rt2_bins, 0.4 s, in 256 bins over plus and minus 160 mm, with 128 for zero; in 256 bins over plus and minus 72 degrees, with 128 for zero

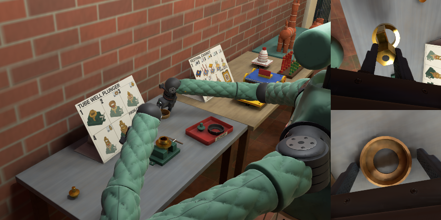R 870 -493 21, 32 -10 -94, -29 -96 0, 110. L 630 226 242, 31 -1 -95, 83 -48 27, 29. Camera 80 1105 1008, 38 -79 -48, -89 -45 2

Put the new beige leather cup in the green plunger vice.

0 128 129 127 128 128 128 0 128 128 128 128 128 128 255
